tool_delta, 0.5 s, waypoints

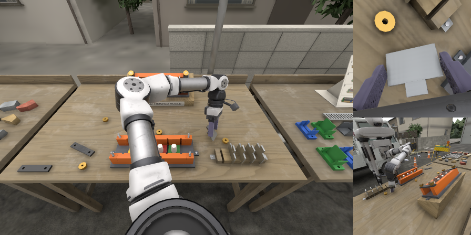R 174 510 423, 0 91 -41, -48 -36 -80, 74. Base. Head 0 45. Camera 571, 0 71 71, 100 0 0

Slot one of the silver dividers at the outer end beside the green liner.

R507500502509467472486 B500500500
